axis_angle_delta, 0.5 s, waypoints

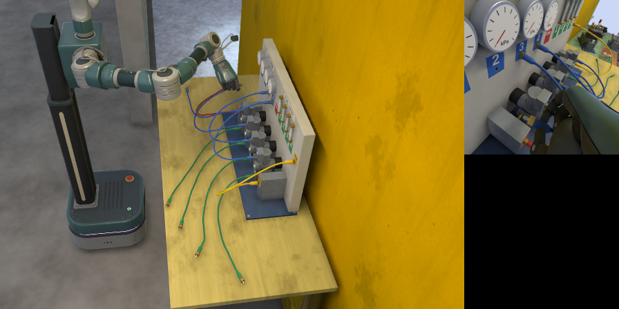R 651 -148 200, 36 8 -93, 22 -97 0, 2, tips 19 35 106, 19 57 107, 6 46 62, -10 43 56, -22 42 51. Base. Camera 345 -1707 1295, 14 72 -68, 99 -15 5

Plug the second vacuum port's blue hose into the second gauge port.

position: 5.8 -2.5 2.3; rotation: 0.00 -0.02 -1.00 12.4; gripper: 0.0; thumb: 0.1 1.1 -0.5; index: 0.2 -1.0 -0.5; middle: 0.0 0.0 -0.1; ring: 0.0 0.0 0.0; little: 0.0 0.0 0.0
base: 0.0 0.0 0.0
